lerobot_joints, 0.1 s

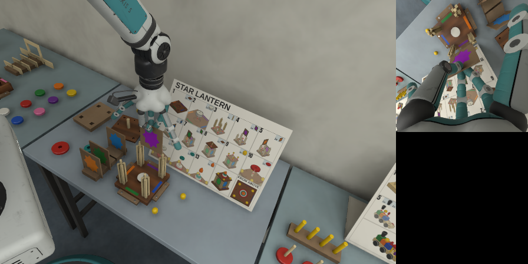R joints -16 19 122 0 39 -10, 480 124 229, 0 0 -100, 90 44 0, 3, tips 0 -10 148, 106 -34 135, 7 7 148, -6 7 149, -109 -35 133. Torso joints 784. Base. Camera 214 -346 755, 50 51 -70, 79 -59 13
{"j1.pos": -16.4, "j2.pos": 19.0, "j3.pos": 122.2, "j4.pos": -0.3, "j5.pos": 38.6, "j6.pos": -9.7, "grip.pos": 2, "thumb_x.pos": 0.0, "thumb_y.pos": -9.7, "thumb_z.pos": 147.5, "index_x.pos": 105.7, "index_y.pos": -34.2, "index_z.pos": 134.9, "middle_x.pos": 6.5, "middle_y.pos": 7.3, "middle_z.pos": 148.1, "ring_x.pos": -6.2, "ring_y.pos": 6.6, "ring_z.pos": 149.2, "little_x.pos": -109.0, "little_y.pos": -35.5, "little_z.pos": 132.8, "t1.pos": 784.1, "forward.pos": 0.0, "left.pos": 0.0, "turn_left.pos": 0.0}

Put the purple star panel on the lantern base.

{"j1.pos": -16.5, "j2.pos": 20.0, "j3.pos": 122.3, "j4.pos": -0.3, "j5.pos": 37.4, "j6.pos": -9.5, "grip.pos": 0, "thumb_x.pos": 0.0, "thumb_y.pos": -6.0, "thumb_z.pos": 145.8, "index_x.pos": 105.8, "index_y.pos": -34.3, "index_z.pos": 134.8, "middle_x.pos": 3.4, "middle_y.pos": 4.9, "middle_z.pos": 145.6, "ring_x.pos": -1.2, "ring_y.pos": 2.1, "ring_z.pos": 146.7, "little_x.pos": -109.4, "little_y.pos": -35.0, "little_z.pos": 132.7, "t1.pos": 784.2, "forward.pos": 0.0, "left.pos": 0.0, "turn_left.pos": 0.0}
